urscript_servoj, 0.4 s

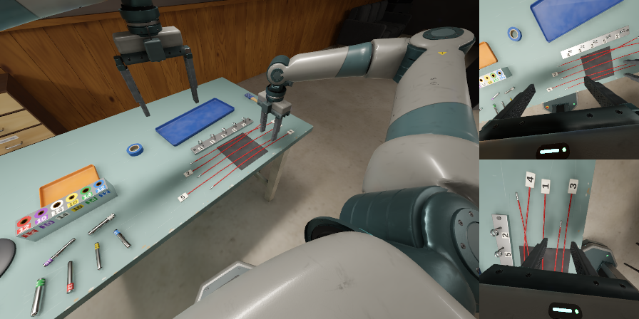R joints 116 64 -124 110 96 -76 125, 540 -419 59, 0 0 -100, -99 -13 0, 59. L joints 112 4 -88 78 110 -98 76, 584 -79 277, 0 0 -100, 0 -100 0, 128. Torso joints 626. Camera 123 -41 527, 56 -32 -76, -49 -87 0
servoj([2.0164, 1.1163, -2.1599, 1.9250, 1.6811, -1.3325, 2.1820]) # right
rq_move(137) # right
servoj([1.9491, 0.0727, -1.5312, 1.3664, 1.9279, -1.7077, 1.3274]) # left
rq_move(0) # left
set_torso([0.626])

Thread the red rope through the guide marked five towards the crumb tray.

servoj([1.9704, 1.1125, -2.1661, 1.9036, 1.6563, -1.2935, 2.1613]) # right
rq_move(229) # right
